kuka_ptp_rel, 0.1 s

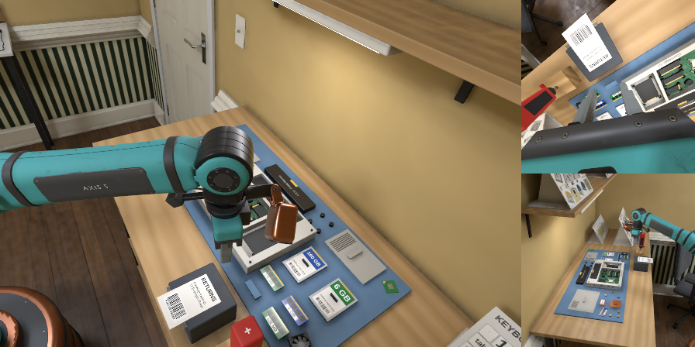R joints 49 22 57 0 102 -12, 583 -597 202, -1 0 -100, 59 80 0, 42. Base. Camera 318 -862 743, 60 44 -67, 65 -75 8

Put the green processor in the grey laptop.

PTP_REL {A1 -0.20, A2 0.70, A3 -0.99, A4 0.01, A5 0.02, A6 1.36}
